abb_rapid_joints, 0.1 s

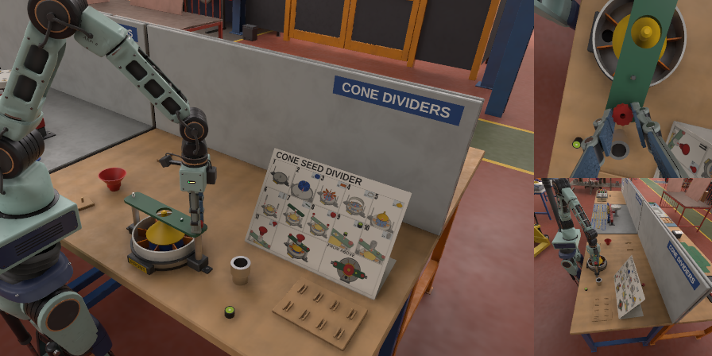R joints 61 24 12 118 -7 39 -166, 294 -325 1009, 0 0 -100, 86 51 0, 30. Torso joints 449. Base. Camera -395 -971 1714, 72 46 -52, 56 -83 5
MoveAbsJ [61.0,23.6,11.6,118.1,-7.1,39.0,-165.8], vmax, fine, tool0;
g_MoveTo 29.7;
Set_torso [448.6];
Set_base [0.0,0.0,0.0];

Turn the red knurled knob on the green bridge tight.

MoveAbsJ [59.3,23.4,9.6,118.1,-5.8,38.9,-158.5], vmax, fine, tool0;
g_MoveTo 19.9;
Set_base [-0.1,-0.2,0.0];
